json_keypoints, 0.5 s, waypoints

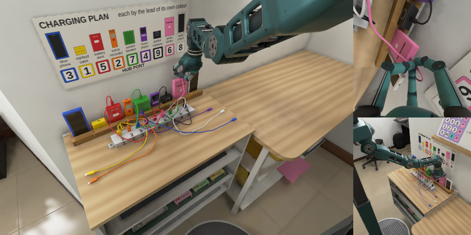R 657 -180 149, 60 2 -80, 80 0 60, 1, tips 0 -1 146, 11 6 151, -11 6 151. Base. Camera 10 283 592, 61 -42 -67, -55 -83 1
{"arm": {"points": [585.9, -182.3, 245.7, 648.8, -179.6, 143.0, 666.0, -179.6, 155.7], "thumb": [0.0, -1.3, 145.7], "index": [11.1, 6.4, 151.0], "middle": [-11.1, 6.4, 151.1]}, "base": [0.0, 0.0, 0.000]}

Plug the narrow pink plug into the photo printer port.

{"arm": {"points": [586.2, -181.9, 235.7, 644.0, -179.0, 129.4, 670.1, -179.1, 148.4], "thumb": [0.0, 6.6, 140.3], "index": [-15.4, -8.6, 131.6], "middle": [15.8, -9.0, 131.5]}}
